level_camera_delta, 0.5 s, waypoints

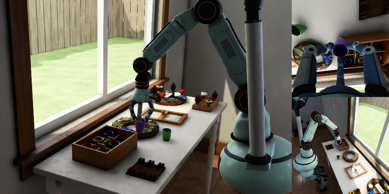R 0 560 1449, 0 100 0, -91 0 -40, 38, tips 0 -27 146, 23 13 146, -24 14 146. Base. Camera 716, 1 30 95, 100 -4 0

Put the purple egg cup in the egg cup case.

R428524511500513501485t500508497i488494495m512493495 B500500500
